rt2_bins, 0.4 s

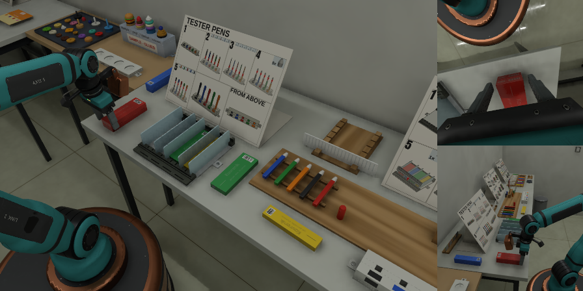R 303 197 33, 10 3 -99, -30 96 0, 74. Base. Camera 155 -769 734, 37 63 -68, 84 -54 -5

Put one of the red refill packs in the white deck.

0 128 128 128 128 128 126 177 128 128 128
